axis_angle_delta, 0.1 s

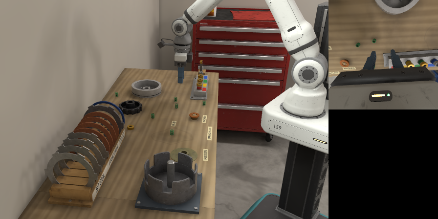R 191 -483 95, 0 -1 -100, -85 -53 0, 39. Base. Camera 1360 407 666, -69 -58 -44, -64 76 0

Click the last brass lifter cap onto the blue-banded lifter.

position: 6.1 0.4 0.0; rotation: 0.00 -1.00 0.06 0.3
